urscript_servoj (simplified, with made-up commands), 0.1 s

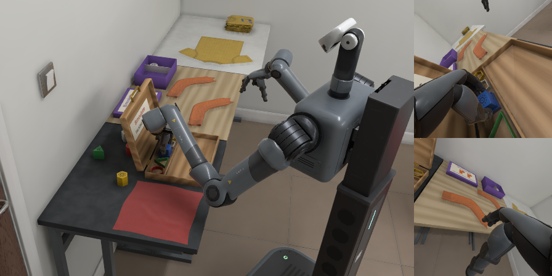R joints 11 23 -6 131 16 -102 22, 511 -251 136, 0 0 -100, 100 0 0, 96, tips 17 -13 122, 29 106 123, 6 107 125, -13 40 67. L joints 25 25 -6 96 55 -87 -40, 603 204 41, 3 0 -100, -48 88 -2, 32, tips 17 -21 124, 26 -70 125, 6 -70 125, -13 -42 57. Torso joints 586. Base. Camera -396 1210 1102, 50 -64 -58, -76 -65 5
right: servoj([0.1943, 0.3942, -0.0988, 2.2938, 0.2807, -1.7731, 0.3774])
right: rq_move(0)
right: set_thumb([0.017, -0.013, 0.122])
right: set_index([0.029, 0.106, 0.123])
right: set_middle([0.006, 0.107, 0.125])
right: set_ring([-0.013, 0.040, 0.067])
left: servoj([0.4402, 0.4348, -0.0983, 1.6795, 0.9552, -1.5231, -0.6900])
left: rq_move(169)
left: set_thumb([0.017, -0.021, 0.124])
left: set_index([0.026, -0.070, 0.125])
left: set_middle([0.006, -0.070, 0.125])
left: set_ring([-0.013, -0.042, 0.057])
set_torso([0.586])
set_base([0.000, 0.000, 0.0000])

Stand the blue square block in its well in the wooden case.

right: set_ring([-0.013, 0.040, 0.068])
left: servoj([0.4393, 0.4344, -0.0982, 1.6776, 0.9554, -1.5214, -0.6920])
left: rq_move(163)
left: set_thumb([0.017, -0.020, 0.124])
left: set_index([0.026, -0.072, 0.125])
left: set_middle([0.006, -0.072, 0.125])
left: set_ring([-0.013, -0.041, 0.058])
set_base([0.000, 0.000, 0.0002])
